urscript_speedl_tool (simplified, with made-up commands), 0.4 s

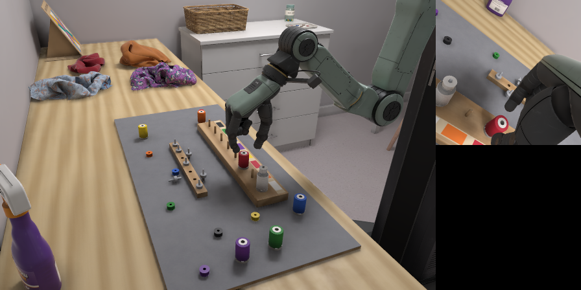R 71 417 757, -1 100 -1, -93 -2 -36, 22, tips 19 28 148, 20 85 150, 8 53 90, -14 49 79. Camera 512, 0 48 88, 100 0 0

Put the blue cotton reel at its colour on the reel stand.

speedl(in_tool([0.181, -0.135, -0.002, 0.00, 0.00, 0.00]), a=5)
rq_move(204)
set_thumb([0.000, 0.000, 0.000])
set_index([0.000, 0.000, 0.000])
set_middle([0.000, 0.000, 0.000])
set_ring([0.000, 0.000, 0.000])
